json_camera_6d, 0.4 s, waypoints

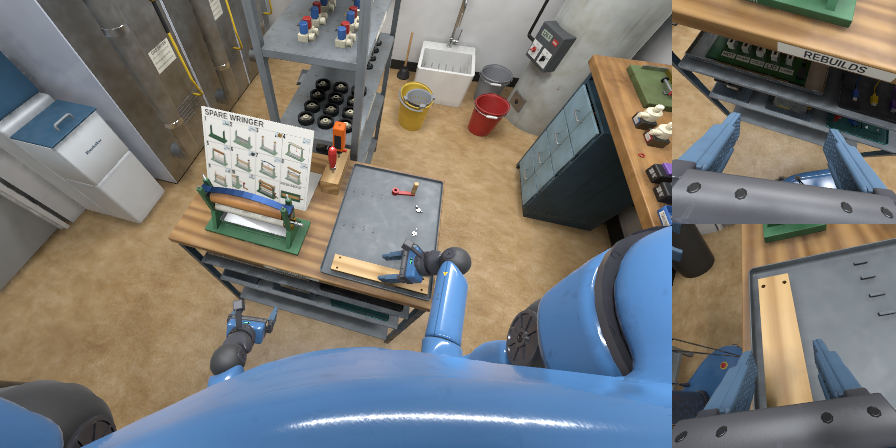R 156 138 874, -69 19 70, 27 -83 49, 64. L -238 264 844, 2 -20 98, 99 14 1, 94. Base. Camera 1748, 0 -51 -86
{"right": {"position": [0.156, 0.138, 0.874], "rotation": [-0.670, -0.527, -0.523, 0.271, -0.829, 0.488], "gripper": 0.064}, "left": {"position": [-0.238, 0.264, 0.844], "rotation": [0.135, -0.970, -0.200, 0.991, 0.137, 0.006], "gripper": 0.094}, "base": [0.000, 0.000, 0.000]}

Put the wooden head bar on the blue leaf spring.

{"right": {"position": [0.144, 0.152, 0.898], "rotation": [-0.670, -0.528, -0.522, 0.271, -0.829, 0.489], "gripper": 0.064}, "left": {"position": [-0.238, 0.264, 0.844], "rotation": [0.136, -0.970, -0.200, 0.991, 0.137, 0.006], "gripper": 0.094}, "base": [0.000, 0.000, 0.000]}
